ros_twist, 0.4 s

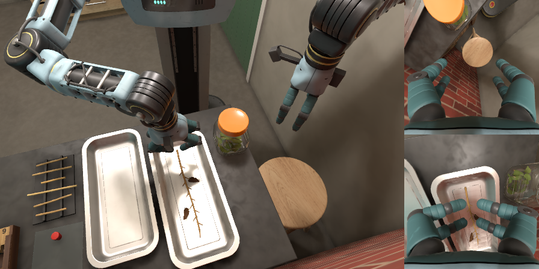R 462 -16 81, -12 12 -99, -6 99 13, 14, tips 19 -15 109, 19 15 109, -19 15 109, -19 -15 109. L 438 257 189, 0 -1 -100, -84 54 -1, 84, tips 18 50 131, 19 -50 131, -19 -50 131, -19 50 131. Base. Camera 771 31 635, -52 2 -86, 5 100 0

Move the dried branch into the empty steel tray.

right_twist: {linear: {x: 0.000, y: -0.001, z: -0.033}, angular: {x: -0.10, y: -0.14, z: 0.13}}
right_gripper: {position: 0.014}
right_thumb: {thumb_x: 0.000, thumb_y: 0.000, thumb_z: 0.000}
right_index: {index_x: 0.000, index_y: 0.000, index_z: 0.000}
right_middle: {middle_x: 0.000, middle_y: 0.000, middle_z: 0.000}
right_ring: {ring_x: 0.000, ring_y: 0.000, ring_z: 0.000}
left_twist: {linear: {x: 0.000, y: 0.000, z: 0.000}, angular: {x: 0.00, y: 0.00, z: 0.00}}
left_gripper: {position: 0.084}
left_thumb: {thumb_x: 0.000, thumb_y: 0.000, thumb_z: 0.000}
left_index: {index_x: 0.000, index_y: 0.000, index_z: 0.000}
left_middle: {middle_x: 0.000, middle_y: 0.000, middle_z: 0.000}
left_ring: {ring_x: 0.000, ring_y: 0.000, ring_z: 0.000}
cmd_vel: {linear: {x: 0.000, y: 0.000}, angular: {z: 0.000}}
